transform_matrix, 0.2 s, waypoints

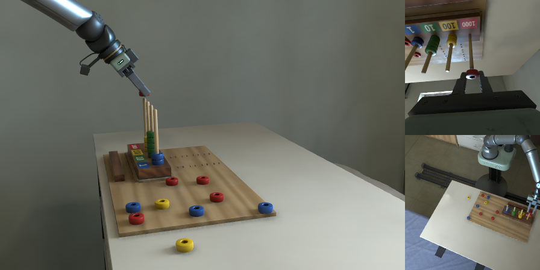R 528 521 198, 60 0 -80, 1 100 0, 29. Base. Camera 352 -701 371, 26 93 -24, 96 -27 -2
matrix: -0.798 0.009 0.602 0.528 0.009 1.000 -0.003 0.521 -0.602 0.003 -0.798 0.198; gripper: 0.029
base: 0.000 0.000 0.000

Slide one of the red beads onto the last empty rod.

matrix: -0.798 0.009 0.602 0.527 0.009 1.000 -0.003 0.520 -0.602 0.003 -0.798 0.194; gripper: 0.000
